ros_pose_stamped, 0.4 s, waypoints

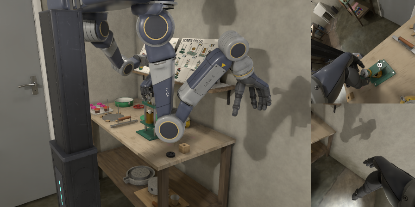R 341 -355 404, 0 0 -100, 100 0 0, 96, tips 15 -12 123, 21 106 124, 4 106 125, -13 107 122, -28 104 102. L 513 440 256, 22 -3 -97, 97 -11 22, 21, tips 15 -22 125, 15 -72 126, 6 -43 74, -10 -41 66, -22 -39 59. Base. Camera -364 -814 656, 57 77 -28, 80 -60 -1
right_pose: {position: {x: 0.3411, y: -0.3548, z: 0.4043}, orientation: {x: -0.707, y: -0.707, z: 0.000, w: 0.001}}
right_gripper: {position: 0.0960}
right_thumb: {thumb_x: 0.0149, thumb_y: -0.0119, thumb_z: 0.1231}
right_index: {index_x: 0.0211, index_y: 0.1056, index_z: 0.1242}
right_middle: {middle_x: 0.0039, middle_y: 0.1062, middle_z: 0.1253}
right_ring: {ring_x: -0.0126, ring_y: 0.1067, ring_z: 0.1216}
right_little: {little_x: -0.0282, little_y: 0.1044, little_z: 0.1022}
left_pose: {position: {x: 0.5133, y: 0.4395, z: 0.2558}, orientation: {x: 0.741, y: 0.662, z: 0.075, w: 0.085}}
left_gripper: {position: 0.0206}
left_thumb: {thumb_x: 0.0147, thumb_y: -0.0219, thumb_z: 0.1249}
left_index: {index_x: 0.0154, index_y: -0.0716, index_z: 0.1257}
left_middle: {middle_x: 0.0061, middle_y: -0.0434, middle_z: 0.0742}
left_ring: {ring_x: -0.0097, ring_y: -0.0406, ring_z: 0.0659}
left_little: {little_x: -0.0216, little_y: -0.0391, little_z: 0.0594}
base: {forward: 0.0000, left: 0.0000, turn_left: 0.000}

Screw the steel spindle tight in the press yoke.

right_pose: {position: {x: 0.3414, y: -0.3547, z: 0.4043}, orientation: {x: -0.707, y: -0.707, z: 0.000, w: 0.001}}
left_pose: {position: {x: 0.5136, y: 0.4403, z: 0.2556}, orientation: {x: 0.766, y: 0.633, z: 0.071, w: 0.087}}
left_gripper: {position: 0.0111}
left_thumb: {thumb_x: 0.0147, thumb_y: -0.0272, thumb_z: 0.1244}
left_index: {index_x: 0.0150, index_y: -0.0638, index_z: 0.1252}
left_middle: {middle_x: 0.0059, middle_y: -0.0436, middle_z: 0.0746}
left_ring: {ring_x: -0.0097, ring_y: -0.0404, ring_z: 0.0654}
left_little: {little_x: -0.0214, little_y: -0.0391, little_z: 0.0591}
base: {forward: -0.0001, left: -0.0001, turn_left: 0.000}
